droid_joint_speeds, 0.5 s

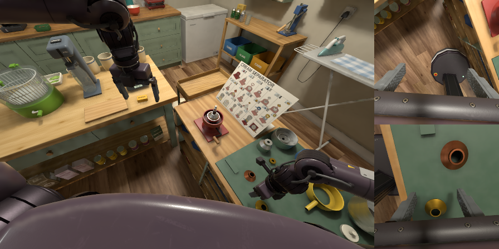R joints 90 84 -125 135 -63 -25 101, 254 -294 76, 0 0 -100, 57 -82 0, 72. L joints 145 38 -131 107 -77 38 147, 461 221 374, 0 0 -100, 0 -100 0, 110. Torso joints 780. Base. Camera 127 8 691, 58 7 -81, 12 -99 0

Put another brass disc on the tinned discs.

[-0.32, 0.55, 0.03, 0.08, 0.27, -0.17, -0.61, 0.35, -0.01, -0.01, 0.00, -0.02, 0.01, 0.00, -0.01, 0.00, 0.001, 0.000, 0.000, 0.000]
